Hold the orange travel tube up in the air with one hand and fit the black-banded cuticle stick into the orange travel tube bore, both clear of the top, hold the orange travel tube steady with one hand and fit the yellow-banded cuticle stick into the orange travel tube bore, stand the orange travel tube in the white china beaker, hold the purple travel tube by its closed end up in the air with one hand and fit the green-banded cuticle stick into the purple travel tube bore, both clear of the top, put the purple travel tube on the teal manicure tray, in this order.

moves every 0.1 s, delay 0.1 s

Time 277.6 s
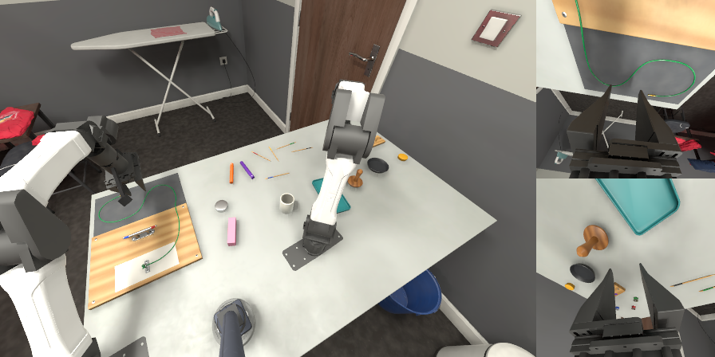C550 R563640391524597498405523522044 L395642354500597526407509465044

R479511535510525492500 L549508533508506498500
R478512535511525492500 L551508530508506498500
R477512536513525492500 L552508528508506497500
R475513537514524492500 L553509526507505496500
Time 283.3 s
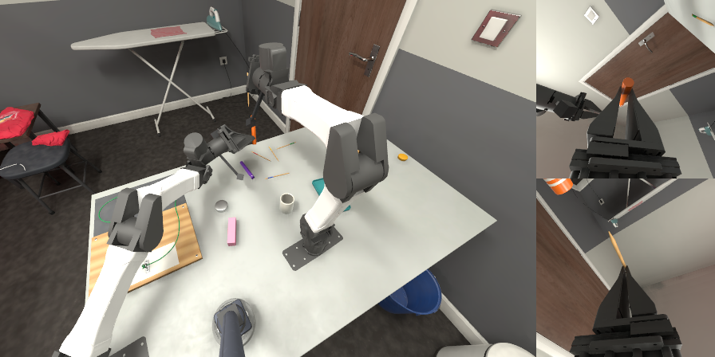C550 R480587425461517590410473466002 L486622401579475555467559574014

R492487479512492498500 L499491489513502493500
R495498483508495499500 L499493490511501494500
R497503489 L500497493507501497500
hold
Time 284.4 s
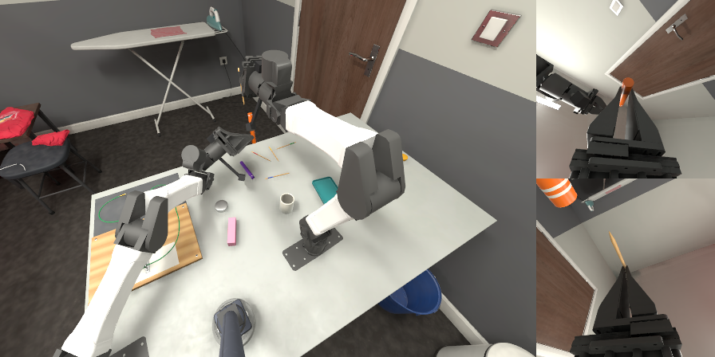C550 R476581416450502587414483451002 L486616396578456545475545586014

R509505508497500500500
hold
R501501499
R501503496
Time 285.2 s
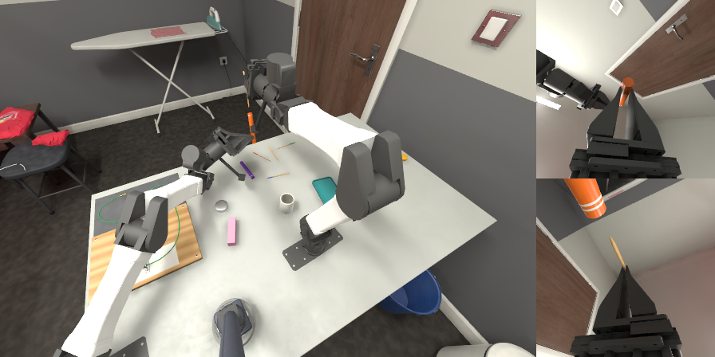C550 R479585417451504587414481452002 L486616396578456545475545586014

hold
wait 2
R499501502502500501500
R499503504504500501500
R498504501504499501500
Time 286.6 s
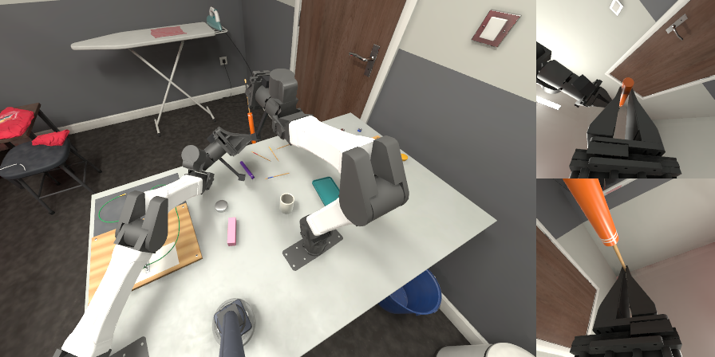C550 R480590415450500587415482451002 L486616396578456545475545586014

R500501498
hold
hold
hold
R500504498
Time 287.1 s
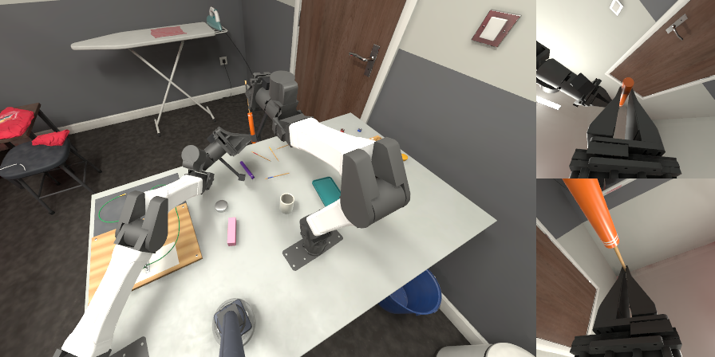C550 R480591415450500587415482451002 L486616396578456545475545586014

R501509496501499499500
R502513493
R501513490
R503515490500500501500
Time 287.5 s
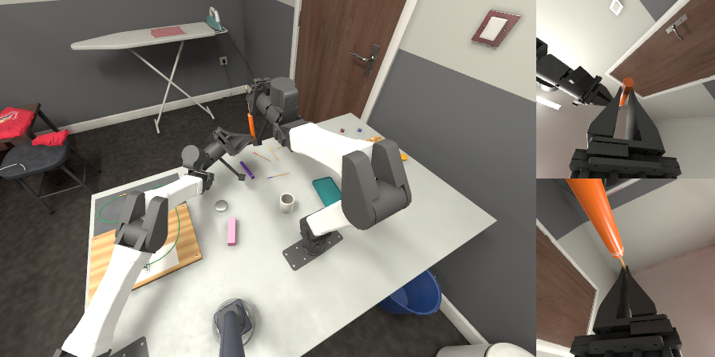C550 R480595413450500586415483451002 L486616396578456545475545586014

R502516489
R502515490
R502511491
R502506494
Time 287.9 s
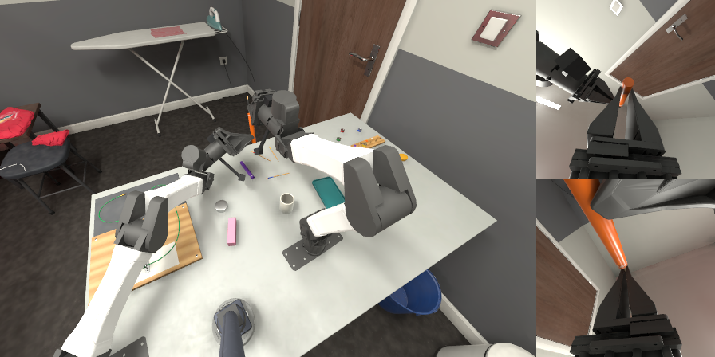C550 R481601409450500586415482450002 L486616396578456545475545586014

R501502497501500500514
hold
hold
hold
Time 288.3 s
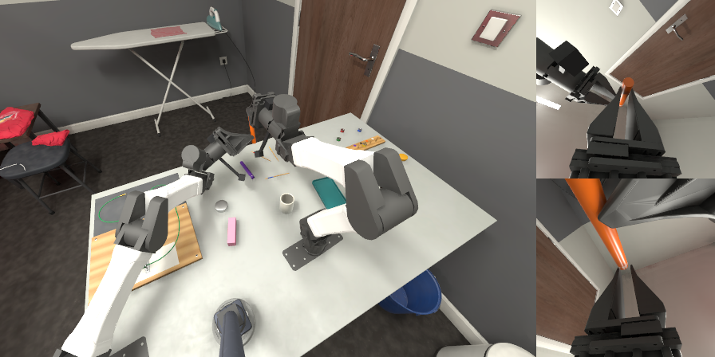C550 R482602409449500586415482450016 L486616396578456545475545586014

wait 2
R504482495
R510468492499500500500
R514468497496500496500
R519485508490502491500
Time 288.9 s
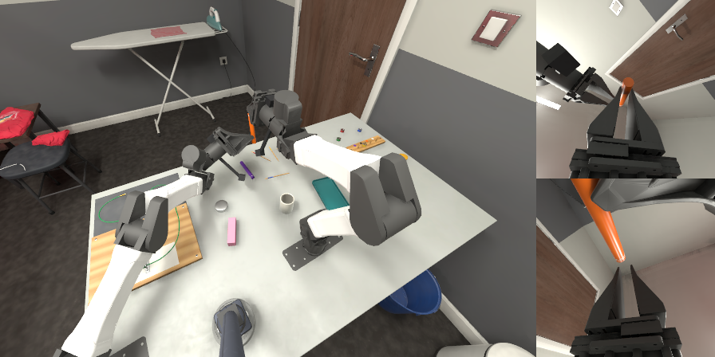C550 R483597407449501586415482450016 L486616396578456545475545586014

R521511517484503486500
R521529523480503483527
R522543525477502483500
R523546524476501484500
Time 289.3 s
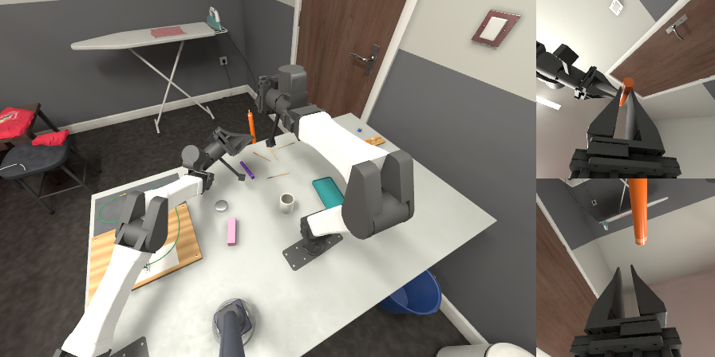C550 R491598412455525586411488456027 L486616396578456545475545586014

R521549522477501485500
R517551520477500486500
R513554516478500487500
R509556513479500487500
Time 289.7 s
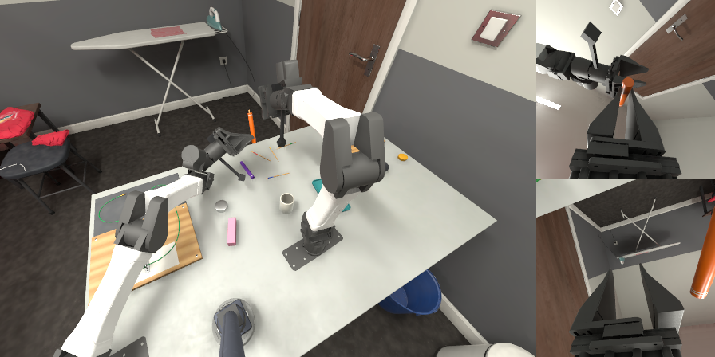C550 R499617421465560572408494461043 L486616396578456545475545586014

R505558509480499487500
R503557508481498488500
R501554505484498489500
R500549504487498491500
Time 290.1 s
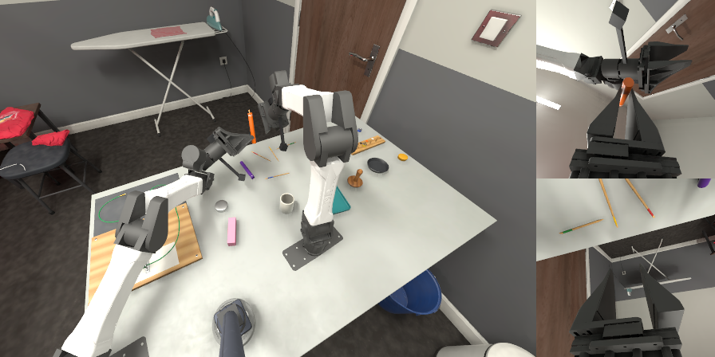C550 R501639425477582551408498461043 L486616396578456545475545586014

R500542503492499494500
R499533504496499496500
R499520503
hold
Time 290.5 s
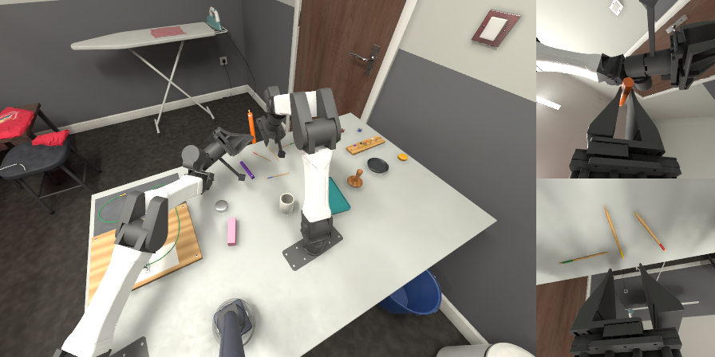C550 R501656426484590540409501460043 L486616396578456545475545586014

hold
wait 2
R501511506500501501478
R502517511
R501519509500501501500
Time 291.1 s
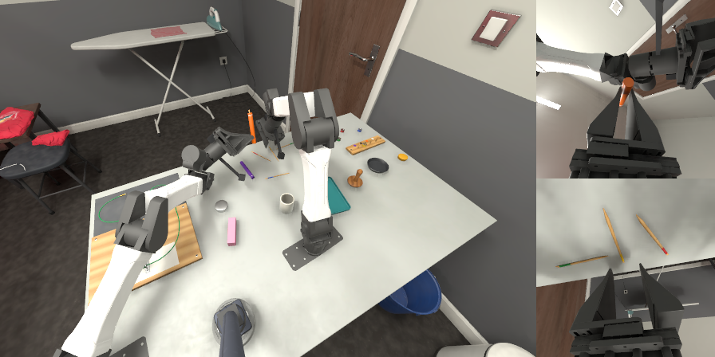C550 R501658428483590541408501460035 L486616396578456545475545586014

R500515505
R500510503
R500509502
R500509500
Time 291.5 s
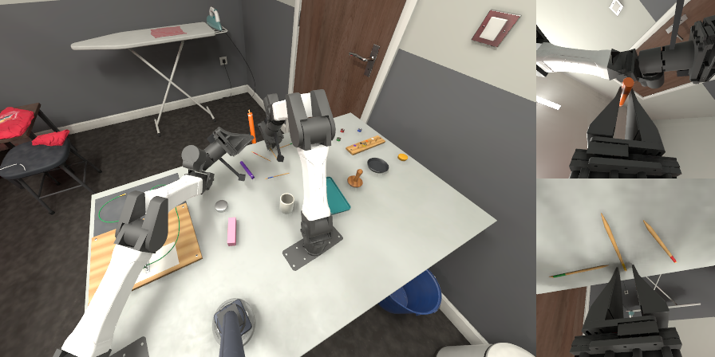C550 R501664430483590541408501460021 L486616396578456545475545586014

R502509499
R501510498
R500511498498500500478
hold
hold
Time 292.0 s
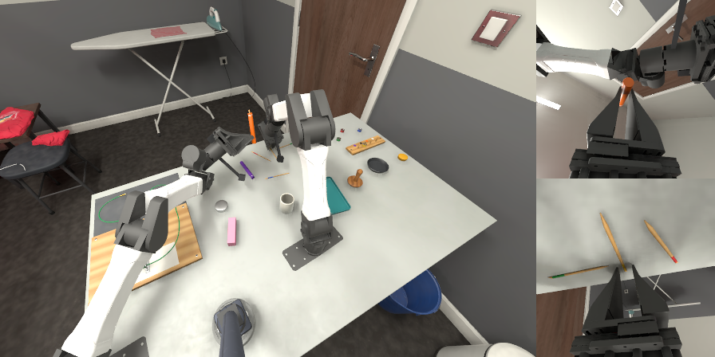C550 R501664430482589541408500460015 L486616396578456545475545586014

hold
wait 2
R501486502500501499500 L502499500501498499500
R500461504500500500500 L502494500502496499500
R501440504 L503494500502495499500
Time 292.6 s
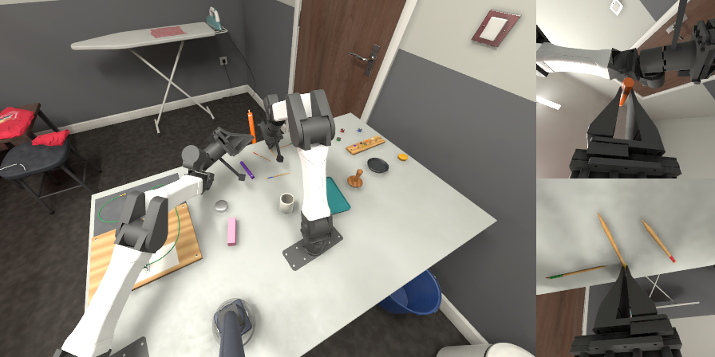C550 R500663430482590541408500460002 L486616396577456546475544586014

R499431501503500502500 L503492500502496499500
R499430499505501504500 L502489500502496499500
R498434498506502508500 L501486500503496499500
R494439501508502514500 L501486500503496499500
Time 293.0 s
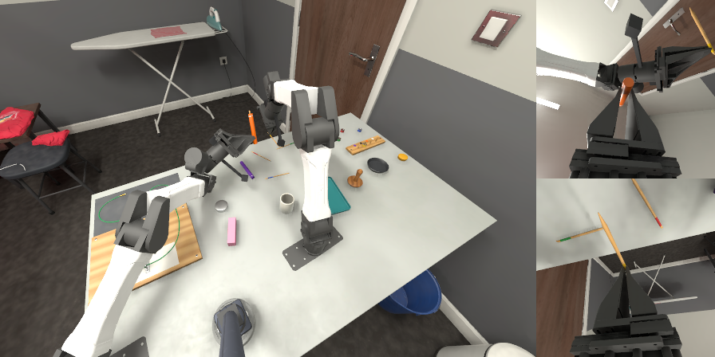C550 R500640430481589542408499460002 L487617396574455550470544584014

R491443504510502519500 L501488501503496499500
R488448507514501524500 L500491500
R485452509517500528500
R485456506518498529500
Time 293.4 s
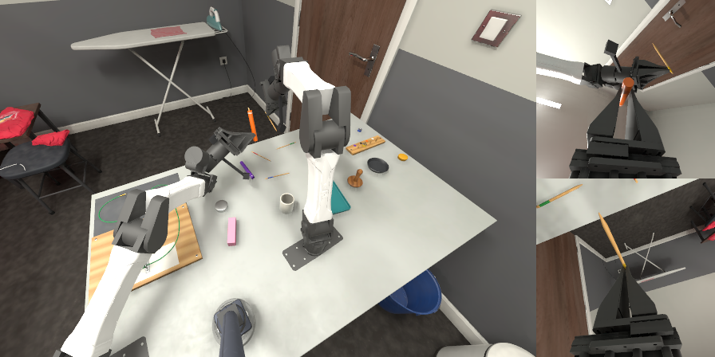C550 R497619432462575554410482461002 L487614397572454552466543584014

R486457503519495529500
R487458497518492528500
R487457492517490527500
R485457487516488525500
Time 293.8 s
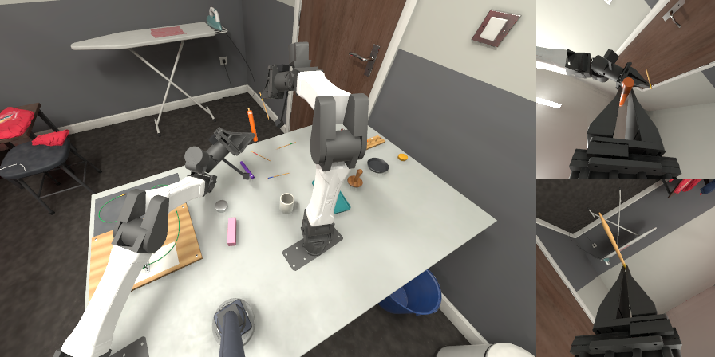C550 R491602434436539566424460449002 L487614397572454552466543584014

R483456484515486523500
R479458485511483522500
R476460487509482520500
R477466488506482517500
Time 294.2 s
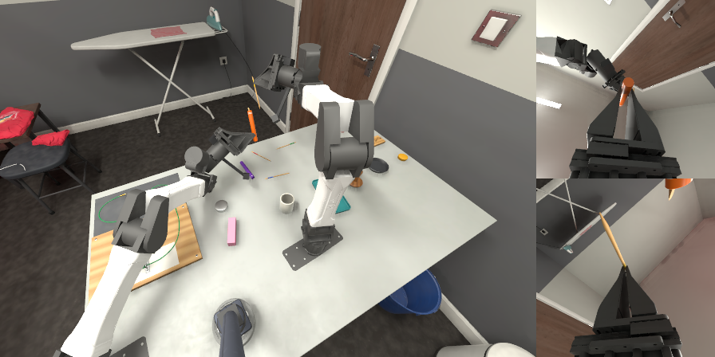C550 R484586430417502556450452428002 L487614397572454552466543584014

R480475489504483514500
R484489488501486510500
R490499486501489506500
R495501489501493503500
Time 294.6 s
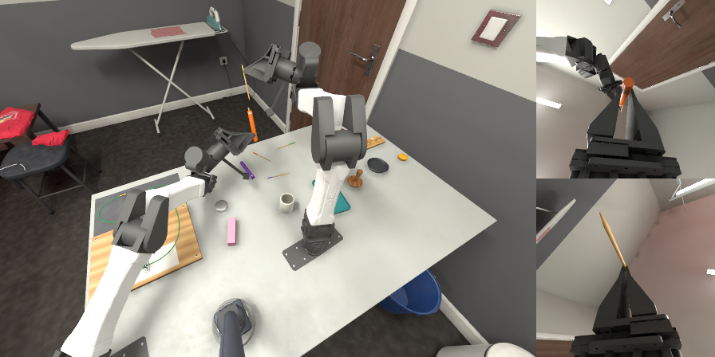C550 R477575425409482537477449417002 L487614397572454552466543584014

hold
hold
hold
hold
R501498496502500502500
